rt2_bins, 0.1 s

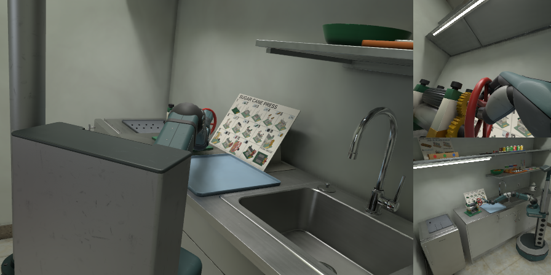R 911 220 1063, 82 44 -36, 49 -23 84, 10, tips 16 29 124, 15 63 125, 7 45 63. Base. Camera -480 -280 1371, 92 31 -25, 35 -93 12

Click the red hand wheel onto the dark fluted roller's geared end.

0 129 130 128 126 128 129 255 128 128 128 128 128 128 128 128 128 128 128 128
